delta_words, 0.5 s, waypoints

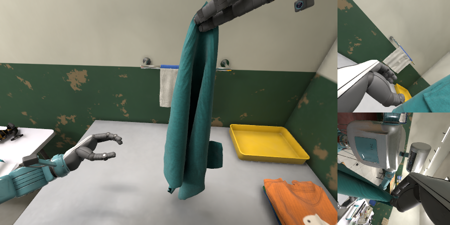R 59 21 267, -80 56 23, -27 1 -96, 0, tips 9 44 121, 18 51 124, 3 57 125. L -168 354 311, 100 0 -5, -5 0 -100, 42, tips 16 -18 124, 21 -75 126, 4 -75 125. Base. Head 6 36. Camera 623, 0 58 81, 100 0 0

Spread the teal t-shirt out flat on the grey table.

R right 2 near 25 ccw 11t509519491i502487494m501492496 L right 12 up 1 near 5 cw 8 close 1t500500500m500500500 B500500500 E500500
